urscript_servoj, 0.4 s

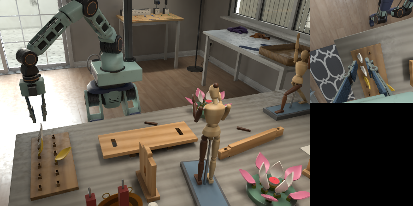R joints 34 41 -25 89 21 54 115, 377 -430 141, 1 0 -100, 1 100 0, 30. Torso joints 374. Base. Camera 1578 -352 790, -82 33 -46, 37 93 2
servoj([0.5941, 0.7241, -0.4397, 1.5463, 0.3632, 0.9478, 2.0054])
rq_move(200)
set_torso([0.374])
set_base([0.000, 0.000, 0.0000])

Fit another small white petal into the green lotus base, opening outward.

servoj([0.5957, 0.7455, -0.4311, 1.5591, 0.3741, 0.9142, 1.9973])
